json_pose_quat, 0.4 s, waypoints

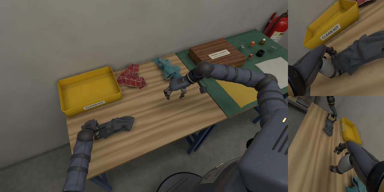R 501 -156 153, 2 2 -100, 55 83 3, 51, tips 15 14 125, 23 79 126, 6 80 125, -10 40 66, -21 39 60. L 629 278 16, 0 -9 -100, -98 18 -2, 50, tips 15 -14 124, 24 -79 126, 6 -79 125, -10 -40 66, -22 -39 60. Base. Camera 159 264 875, 49 -32 -81, -56 -83 -1
{"right": {"position": [0.501, -0.156, 0.153], "rotation": [0.006, 0.288, 0.957, 0.015], "gripper": 0.051, "thumb": [0.015, 0.014, 0.125], "index": [0.023, 0.079, 0.126], "middle": [0.006, 0.080, 0.125], "ring": [-0.010, 0.040, 0.066], "little": [-0.021, 0.039, 0.060]}, "left": {"position": [0.629, 0.278, 0.016], "rotation": [0.026, 0.638, -0.768, 0.034], "gripper": 0.050, "thumb": [0.015, -0.014, 0.124], "index": [0.024, -0.079, 0.126], "middle": [0.006, -0.079, 0.125], "ring": [-0.010, -0.040, 0.066], "little": [-0.022, -0.039, 0.060]}, "base": [0.000, 0.000, 0.000]}

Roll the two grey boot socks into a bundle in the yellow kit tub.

{"right": {"thumb": [0.015, 0.013, 0.124], "index": [0.024, 0.079, 0.125]}, "left": {"position": [0.628, 0.278, 0.015], "rotation": [0.030, 0.638, -0.768, 0.039], "gripper": 0.038, "thumb": [0.015, -0.021, 0.124], "index": [0.024, -0.073, 0.126], "middle": [0.006, -0.074, 0.125], "little": [-0.021, -0.039, 0.060]}}
